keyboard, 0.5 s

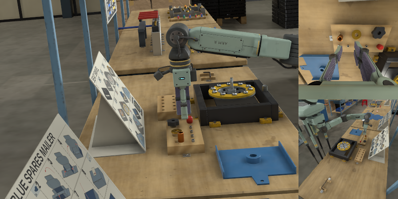R 69 494 1450, 1 100 1, 1 -1 100, 34. Base. Camera 614, -3 29 96, 100 9 0

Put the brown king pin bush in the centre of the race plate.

> a10 f14 s24
